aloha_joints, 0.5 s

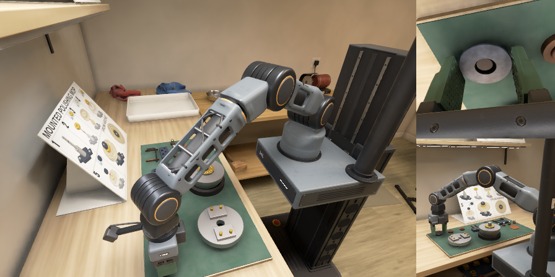R joints -29 58 64 0 58 26, 573 286 36, -1 0 -100, 4 -100 0, 53. Torso joints 532. Base. Camera 551 580 526, -20 -83 -52, -97 22 2
[-0.507, 1.010, 1.119, 0.007, 1.021, 0.459, 0.56, 0.532, 0.000, 0.000, 0.000]

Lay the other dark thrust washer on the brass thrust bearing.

[-0.430, 0.742, 1.515, 0.007, 0.894, 0.382, 0.50, 0.532, 0.000, 0.000, 0.000]
